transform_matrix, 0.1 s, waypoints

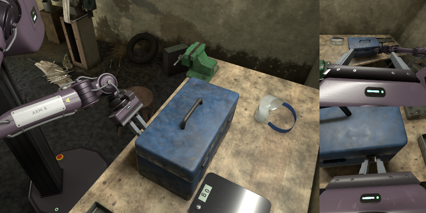R 437 -391 132, 48 -46 -74, -72 -70 -3, 21. L 403 31 501, 28 -89 -35, -92 -35 16, 110. Camera 362 -947 786, 17 71 -69, 97 -24 -1
right matrix: 0.502 -0.718 0.483 0.437 -0.549 -0.696 -0.464 -0.391 0.669 -0.033 -0.743 0.132; gripper: 0.021
left matrix: 0.263 -0.923 0.280 0.403 -0.277 -0.350 -0.895 0.031 0.924 0.157 -0.348 0.501; gripper: 0.110

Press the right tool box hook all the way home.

right matrix: 0.518 -0.717 0.467 0.437 -0.536 -0.697 -0.476 -0.390 0.667 -0.004 -0.745 0.130; gripper: 0.010
left matrix: 0.261 -0.924 0.281 0.402 -0.277 -0.350 -0.895 0.029 0.925 0.156 -0.347 0.501
